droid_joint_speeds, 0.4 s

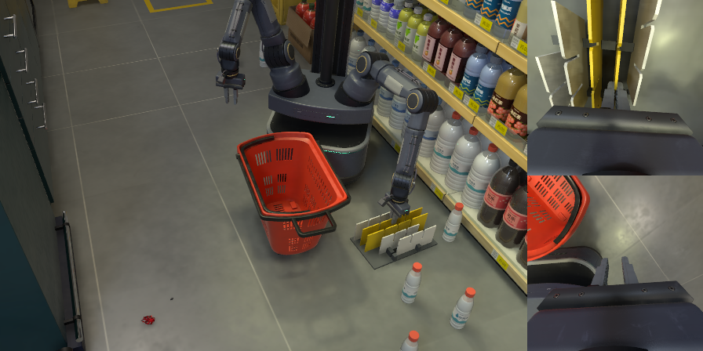R joints 5 3 -14 121 -24 52 -5, 321 -340 484, 0 0 -100, 0 -100 0, 24. L joints 34 74 0 77 -46 24 -43, 455 390 97, 0 0 -100, -77 -63 0, 3. Torso joints 32. Base. Camera 2052 240 1664, -73 -19 -66, -25 97 0

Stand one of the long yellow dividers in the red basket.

[0.00, 0.00, 0.00, 0.00, 0.00, 0.00, 0.00, 0.78, -0.02, -0.14, 0.01, 0.12, 0.02, 0.03, 0.01, 1.00, 0.000, 0.000, 0.000, 0.000]
